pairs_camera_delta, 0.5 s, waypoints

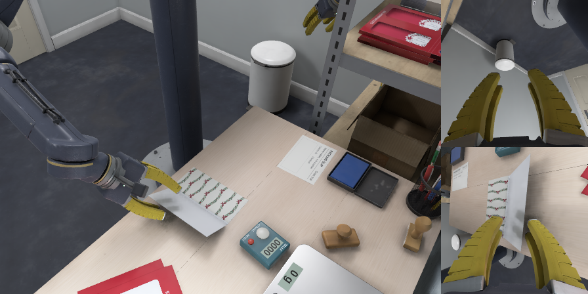R -123 119 825, 64 44 63, -52 85 -7, 47. L 325 -403 1218, -15 20 97, -96 20 -19, 53. Camera 1434, 0 -70 -71

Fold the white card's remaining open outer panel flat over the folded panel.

R: position x=+0 y=+1 z=+1 rotation rx=+0.0 ry=+0.0 rz=+0.1 grip=-40 | L: position x=+0 y=+0 z=+0 rotation rx=-0.7 ry=+0.1 rz=-0.1 grip=-1
